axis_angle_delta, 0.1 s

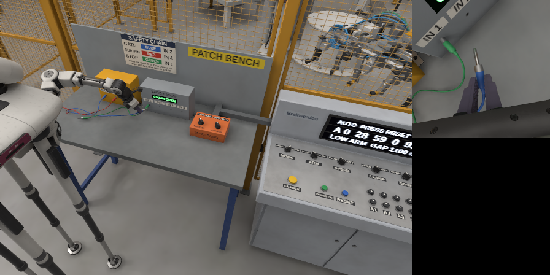R 686 -232 1006, 35 -21 -91, -53 -85 0, 12. Base. Camera -384 -934 1994, 69 18 -70, 29 -96 4

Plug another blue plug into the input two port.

position: 1.0 -2.8 0.0; rotation: 0.00 0.00 1.00 14.5; gripper: 0.0
base: 0.0 0.0 0.0
